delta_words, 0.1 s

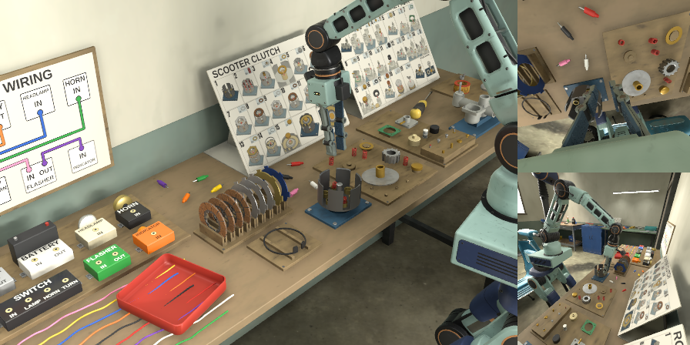R 174 833 1455, 13 98 -12, 69 0 73, 28. Base. Camera 1778, -1 53 85, 100 2 0

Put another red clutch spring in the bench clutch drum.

R left 2 down 3 away 34 ccw 9 open 1 B500500500
